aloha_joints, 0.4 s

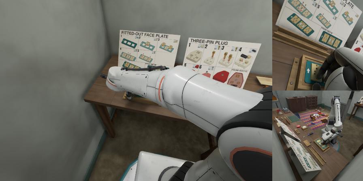R joints -48 -1 123 -63 63 81, 462 271 42, 1 1 -100, 92 -40 1, 3, tips 24 49 154, 26 83 155, 8 61 105, -14 57 94, -30 55 84. Torso joints 342. Base. Camera 17 172 606, 65 13 -75, 20 -98 0
[-0.845, -0.012, 2.143, -1.091, 1.101, 1.421, 0.02, 0.024, 0.049, 0.154, 0.026, 0.083, 0.155, 0.008, 0.061, 0.105, -0.014, 0.057, 0.094, -0.030, 0.055, 0.084, 0.342, 0.000, 0.000, 0.000]

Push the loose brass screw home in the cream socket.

[-0.842, -0.027, 2.128, -1.079, 1.130, 1.377, 0.03, 0.025, 0.048, 0.154, 0.025, 0.086, 0.158, 0.008, 0.062, 0.105, -0.014, 0.057, 0.094, -0.030, 0.055, 0.085, 0.342, 0.000, 0.000, 0.000]
